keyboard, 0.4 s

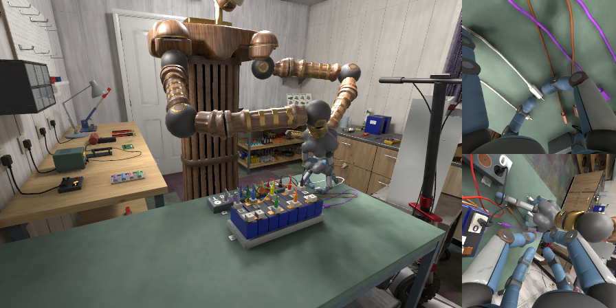R 366 305 853, 37 71 60, 86 -50 6, 30, tips 0 -25 179, 25 0 179, 0 25 179, -24 0 179. L 422 529 985, 0 100 0, 46 0 -89, 23, tips 0 22 163, 146 0 158, 0 -21 163, -146 0 157. Base. Camera 529, 0 33 94, 100 -1 0

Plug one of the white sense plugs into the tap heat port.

L> r1 x8 thumb 0 -7 -2 middle 0 7 -2
